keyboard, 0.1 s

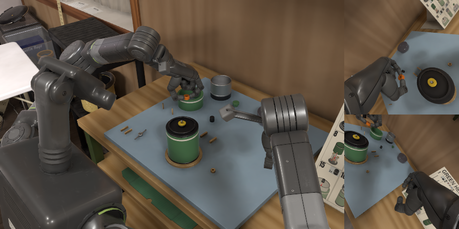R 189 560 586, -1 100 0, 33 1 94, 16, tips 17 25 106, 17 69 108, 6 44 74, -10 40 66, -21 39 59. L 8 575 864, 0 100 1, -94 0 -34, 5, tips 18 -32 106, 18 -60 108, 7 -45 63, -10 -43 56, -22 -42 51. Base. Camera 745, -4 59 81, 100 6 0

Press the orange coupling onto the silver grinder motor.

L> a5 s19 e2 x5
